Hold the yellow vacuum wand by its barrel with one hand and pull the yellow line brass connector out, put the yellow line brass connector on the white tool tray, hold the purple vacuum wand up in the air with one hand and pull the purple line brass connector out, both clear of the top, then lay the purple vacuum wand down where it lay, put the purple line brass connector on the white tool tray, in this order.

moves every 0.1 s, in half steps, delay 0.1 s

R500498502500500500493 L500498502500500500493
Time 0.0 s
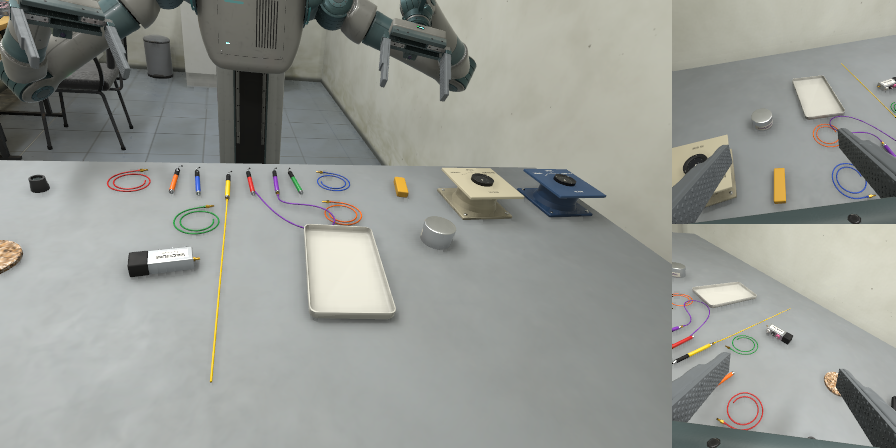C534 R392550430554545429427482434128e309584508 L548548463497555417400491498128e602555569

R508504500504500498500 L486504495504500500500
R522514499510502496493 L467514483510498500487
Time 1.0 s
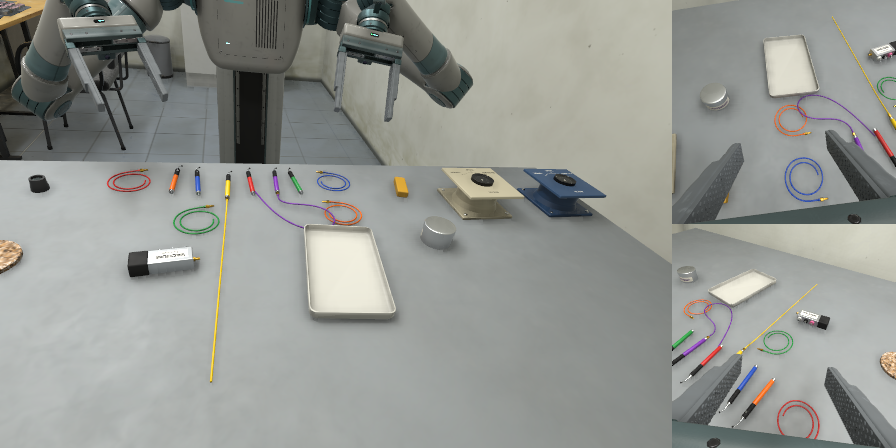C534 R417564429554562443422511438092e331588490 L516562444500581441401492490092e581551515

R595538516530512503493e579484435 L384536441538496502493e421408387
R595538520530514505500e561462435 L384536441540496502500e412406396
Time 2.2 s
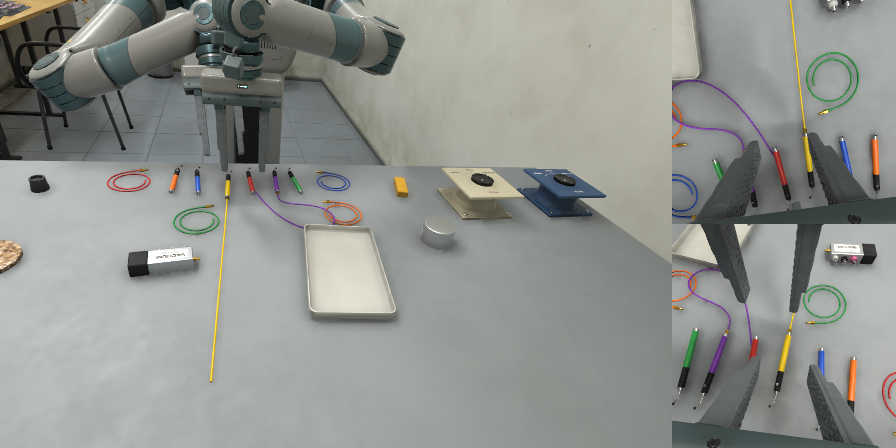C534 R452588436517583447403504475050e364566462 L462587415501600501402501480050e520531475

R506520502494510508500e518484491 L465544480
hold
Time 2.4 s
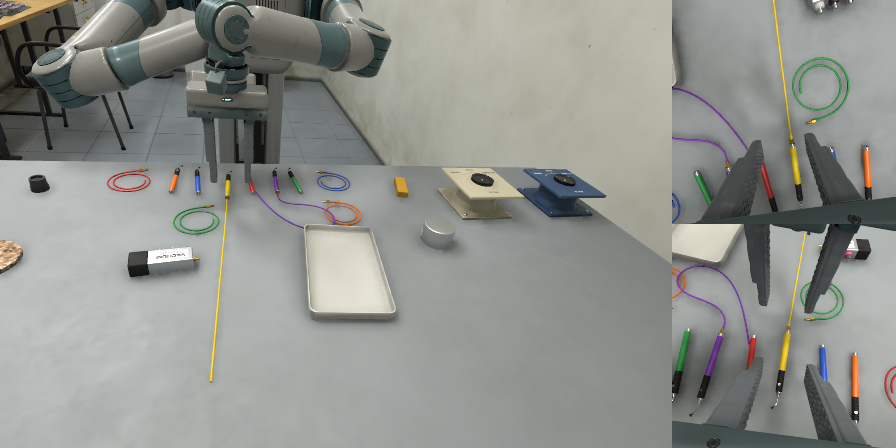C534 R452591436512583445402501479050e366564461 L458591413501600501402501480050e515533474

L494510498
hold
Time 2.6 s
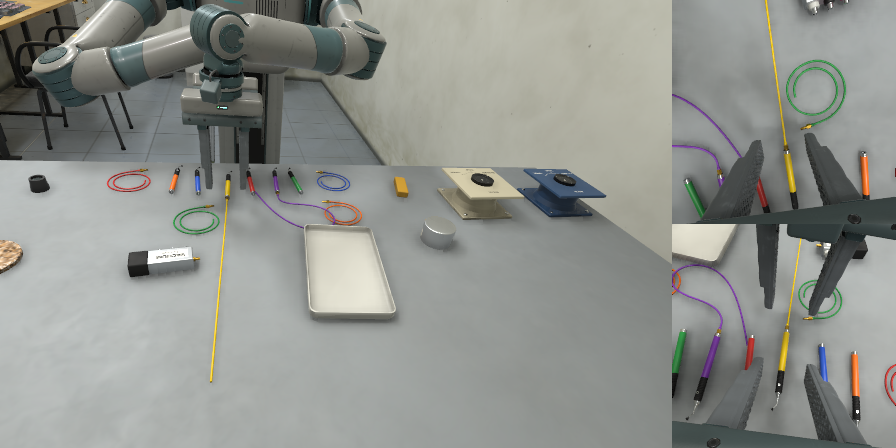C534 R452591436511582445402500480050e366564461 L458593413501600501402501480050e515533474

hold
hold
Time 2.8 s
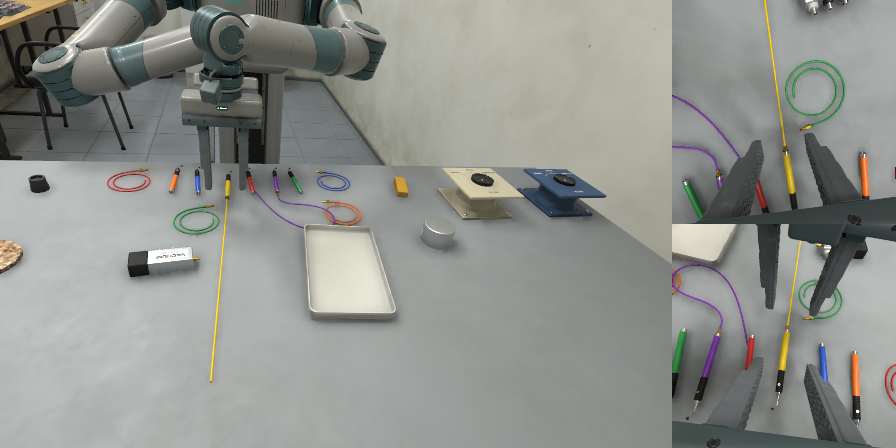C534 R452591436512582445402500480050e366564461 L457593412500600500402500480050e515534474

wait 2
L502496504
hold
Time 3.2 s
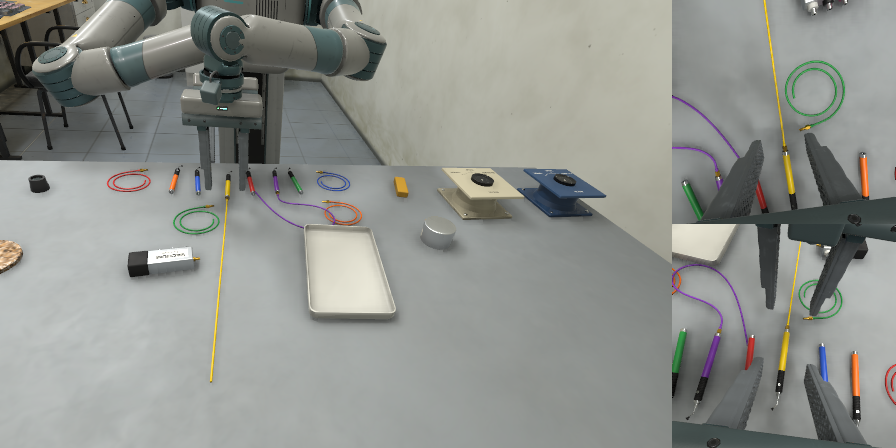C534 R452591436512582445402500480050e366564461 L457593413500600500402500480050e515534474

R502496504
hold
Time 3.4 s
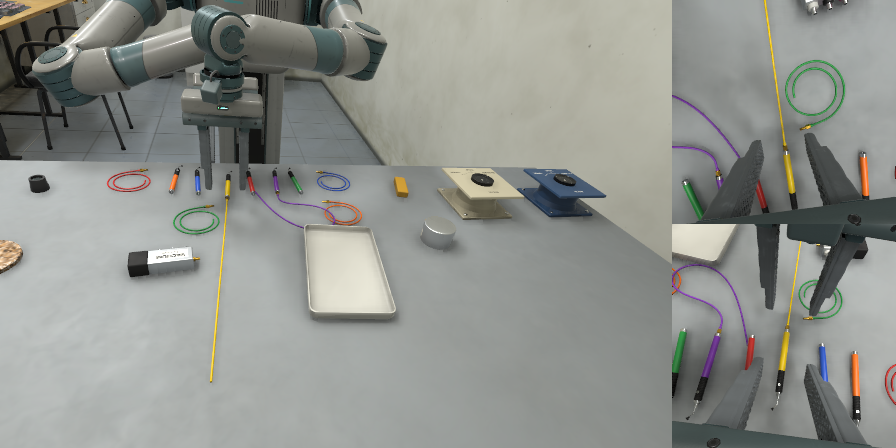C534 R453591436512582445402500480050e366564461 L458593413500600500402500480050e515534474

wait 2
R502512492500502500469e494488496 L500510508500500500466
R505526480e488478493 L500524510
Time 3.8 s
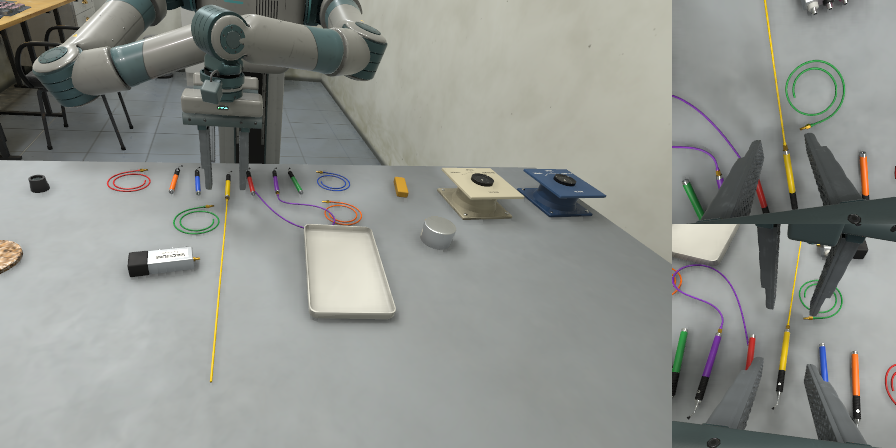C534 R453591436512582445402500480050e366563461 L458593413500600500402500480050e515534474

R507540468502500502500e484470491 L499540512498498500500
R508544464e486470491 L502546510
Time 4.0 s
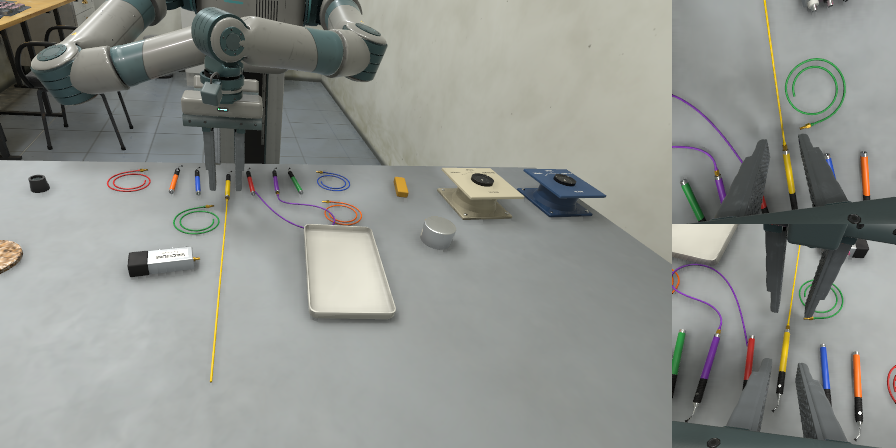C534 R453594434511582445402500480019e365561460 L457595414500600500402500480016e516536475

R505540470e488484495 L502540508
R505530478e492498500 L500530506500500502500
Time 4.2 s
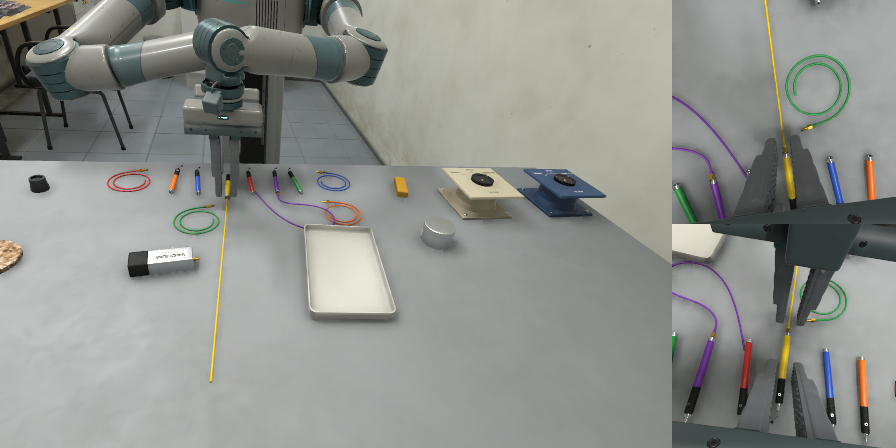C534 R454598431511583445402499480019e364558459 L457599414500600499402500480016e517538475

R505518488e496504502 L500518504
R502510496
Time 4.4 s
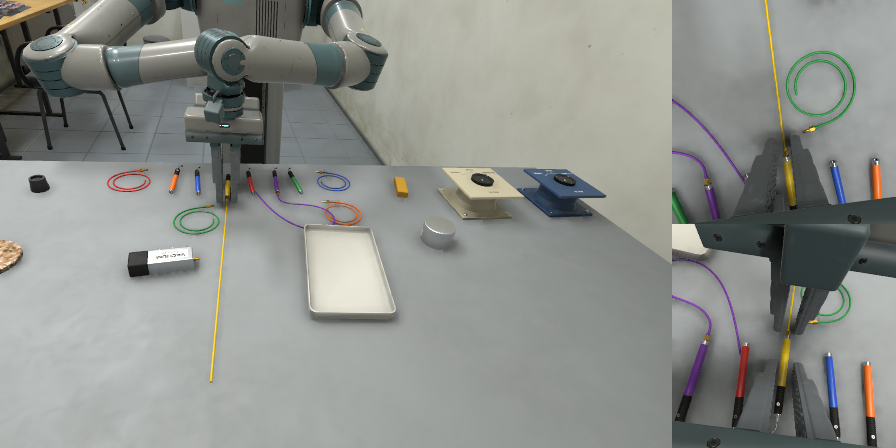C534 R454600429511583445402499480019e364559459 L457602414500600500402500480016e517540475

hold
hold
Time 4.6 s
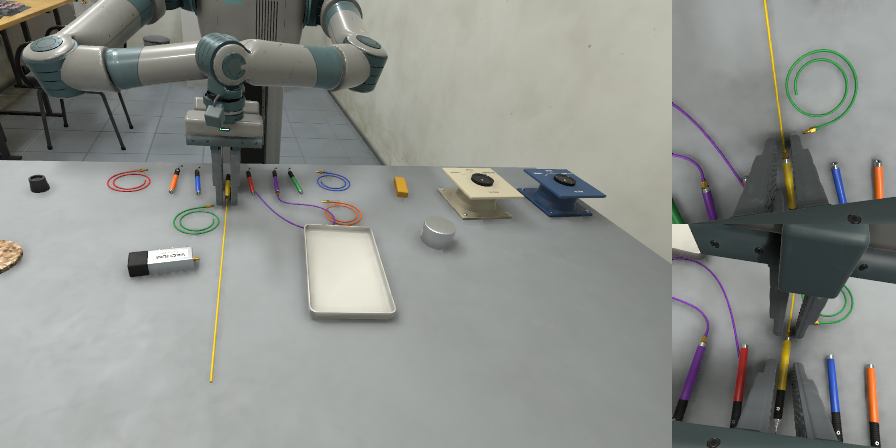C534 R454601429511583445402500480019e364559459 L457603414500600500402500480016e517540475

hold
R500500502500502500481 L500498502500500500484
